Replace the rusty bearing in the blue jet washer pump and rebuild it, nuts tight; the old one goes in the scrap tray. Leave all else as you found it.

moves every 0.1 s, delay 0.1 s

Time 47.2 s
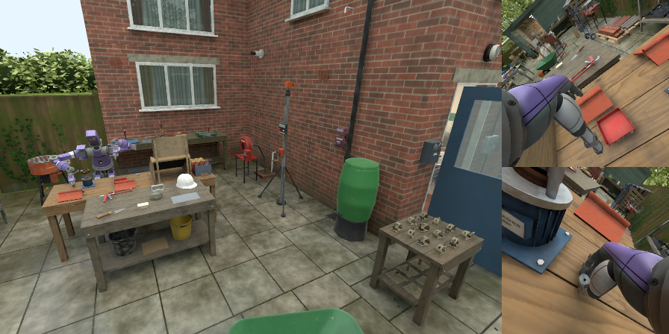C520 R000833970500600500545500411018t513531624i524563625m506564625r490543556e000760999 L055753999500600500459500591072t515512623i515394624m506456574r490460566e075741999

Rt502512496i499494498m500494498
Rt500504499i500498499m500498499
Rt500499500i500501500m500501500
R500499500
R500490500t500499500i500502500m500502500
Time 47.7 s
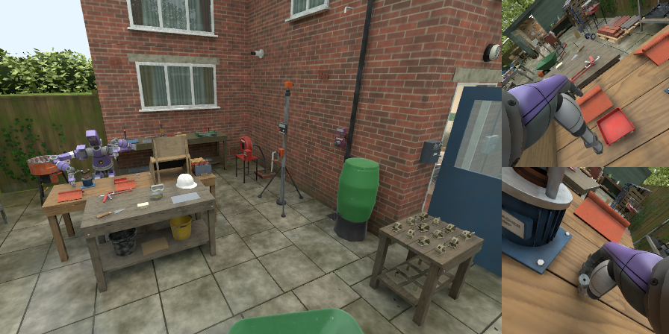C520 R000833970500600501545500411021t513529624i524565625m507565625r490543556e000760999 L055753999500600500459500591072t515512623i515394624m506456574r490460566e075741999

R502477500t500501500i500501500m499500500
R508463503t500497500i500503500m500503500
R514454506t501494500i500505500m500505500r500498504e503486496
R518450507500501501500i500504500m500504500r500499505
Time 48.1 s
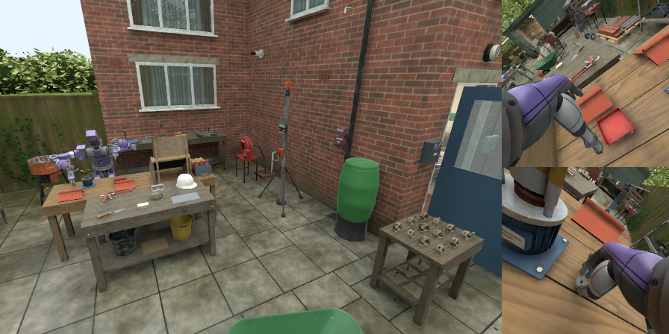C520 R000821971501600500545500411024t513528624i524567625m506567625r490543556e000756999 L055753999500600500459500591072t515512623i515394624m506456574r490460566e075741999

R520448507500502501500r500499505
R520449508t501499500r500499505
R520449508500501500500r500499505
R520449508500502500500e517480486 Le500500501
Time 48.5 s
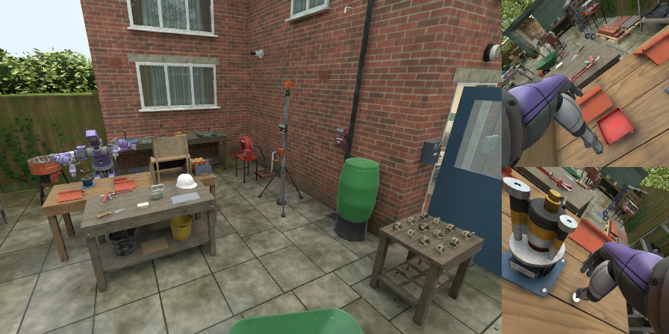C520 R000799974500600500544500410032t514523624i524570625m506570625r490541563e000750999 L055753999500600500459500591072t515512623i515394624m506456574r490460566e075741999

R520448508e520478486
R521452508500501500500e524478486
R526456510500502500500e528478484
R537473514e538479481
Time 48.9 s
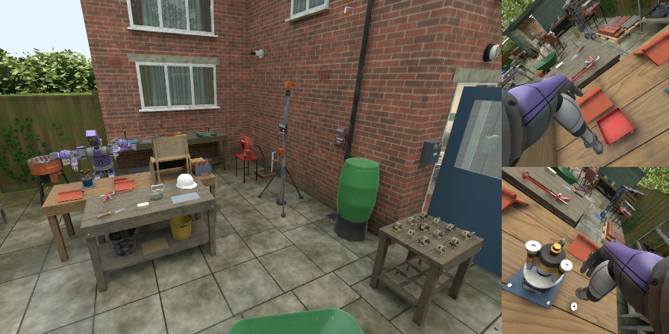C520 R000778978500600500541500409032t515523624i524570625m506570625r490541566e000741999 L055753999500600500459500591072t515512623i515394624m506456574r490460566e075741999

R546491518500501500500e547482480
R549500519500501501500
R545501518500502500500
R533506513
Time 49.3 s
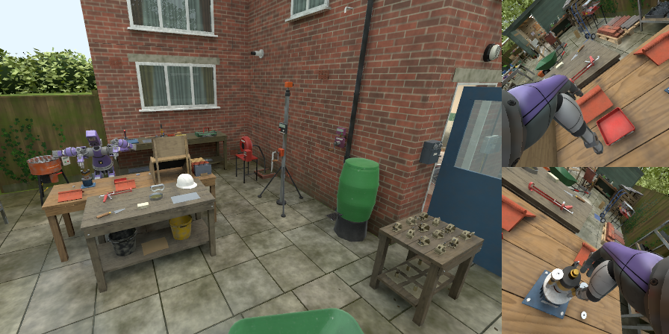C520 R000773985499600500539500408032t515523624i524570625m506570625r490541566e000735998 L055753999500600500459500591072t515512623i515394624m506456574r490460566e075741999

R517511507
R506509503
hold
R500500500
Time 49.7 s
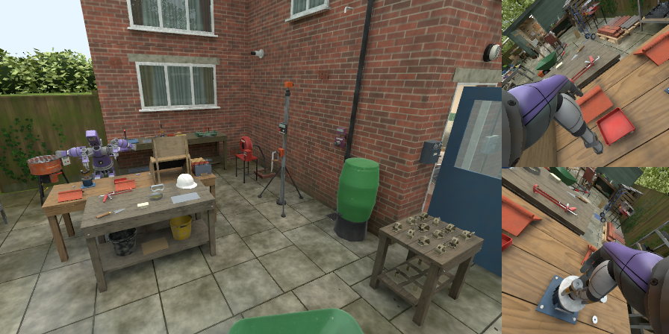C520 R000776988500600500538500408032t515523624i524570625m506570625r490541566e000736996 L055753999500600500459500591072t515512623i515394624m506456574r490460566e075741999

hold
hold
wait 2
R500507500
R500514499
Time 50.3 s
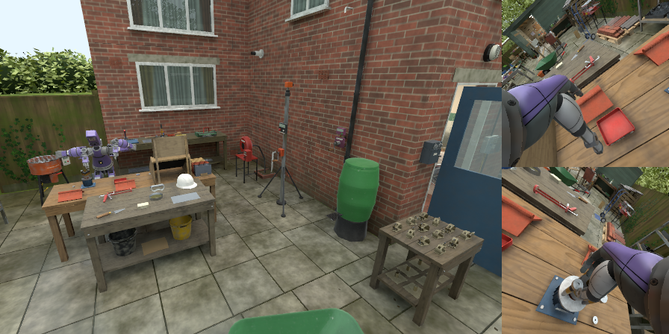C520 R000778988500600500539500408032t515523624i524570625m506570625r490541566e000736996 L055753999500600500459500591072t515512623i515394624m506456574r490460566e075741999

R500517499
R500515500t500503500i500498500m500498500
R500509500t500506500i500492500m500492500
R499503500500496500500i500495500m500496500
